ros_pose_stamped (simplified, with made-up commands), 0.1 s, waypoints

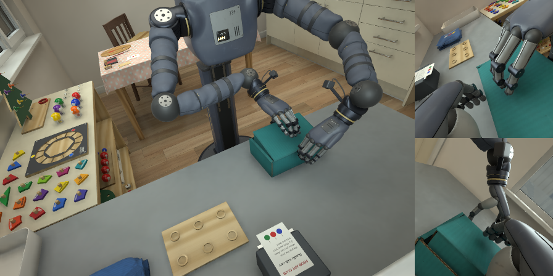R 467 26 856, 32 7 -95, 92 23 32, 89, tips 15 -5 124, 21 98 126, 4 99 125, -12 99 121, -27 97 106. L 575 54 832, -20 -1 -98, -9 100 1, 72, tips 15 -3 124, 21 -90 125, 4 -90 125, -13 -91 122, -27 -91 109. Base. Camera 997 -373 1410, -74 17 -65, 36 92 -17
right_pose: {position: {x: 0.4672, y: 0.0262, z: 0.8556}, orientation: {x: 0.609, y: 0.776, z: 0.127, w: 0.104}}
right_gripper: {position: 0.0888}
right_thumb: {thumb_x: 0.0153, thumb_y: -0.0055, thumb_z: 0.1241}
right_index: {index_x: 0.0206, index_y: 0.0980, index_z: 0.1258}
right_middle: {middle_x: 0.0038, middle_y: 0.0986, middle_z: 0.1253}
right_ring: {ring_x: -0.0125, ring_y: 0.0985, ring_z: 0.1213}
right_little: {little_x: -0.0274, little_y: 0.0970, little_z: 0.1061}
left_pose: {position: {x: 0.5749, y: 0.0538, z: 0.8317}, orientation: {x: 0.044, y: -0.994, z: 0.001, w: 0.103}}
left_gripper: {position: 0.0715}
left_thumb: {thumb_x: 0.0149, thumb_y: -0.0033, thumb_z: 0.1240}
left_index: {index_x: 0.0209, index_y: -0.0899, index_z: 0.1253}
left_middle: {middle_x: 0.0040, middle_y: -0.0897, middle_z: 0.1247}
left_ring: {ring_x: -0.0126, ring_y: -0.0906, ring_z: 0.1219}
left_little: {little_x: -0.0270, little_y: -0.0905, little_z: 0.1087}
base: {forward: 0.0000, left: 0.0000, turn_left: 0.000}

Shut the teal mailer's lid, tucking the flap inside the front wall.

right_pose: {position: {x: 0.4738, y: 0.0261, z: 0.8567}, orientation: {x: 0.611, y: 0.775, z: 0.125, w: 0.104}}
right_gripper: {position: 0.0883}
right_thumb: {thumb_x: 0.0153, thumb_y: -0.0049, thumb_z: 0.1242}
right_index: {index_x: 0.0204, index_y: 0.0977, index_z: 0.1258}
right_middle: {middle_x: 0.0037, middle_y: 0.0983, middle_z: 0.1256}
right_ring: {ring_x: -0.0125, ring_y: 0.0987, ring_z: 0.1213}
right_little: {little_x: -0.0276, little_y: 0.0987, little_z: 0.1061}
left_pose: {position: {x: 0.5756, y: 0.0535, z: 0.8311}, orientation: {x: 0.041, y: -0.994, z: 0.001, w: 0.103}}
left_gripper: {position: 0.0718}
left_thumb: {thumb_x: 0.0150, thumb_y: -0.0030, thumb_z: 0.1240}
left_index: {index_x: 0.0208, index_y: -0.0895, index_z: 0.1253}
left_middle: {middle_x: 0.0041, middle_y: -0.0895, middle_z: 0.1247}
left_ring: {ring_x: -0.0126, ring_y: -0.0908, ring_z: 0.1219}
left_little: {little_x: -0.0275, little_y: -0.0925, little_z: 0.1078}
base: {forward: 0.0001, left: 0.0000, turn_left: 0.000}
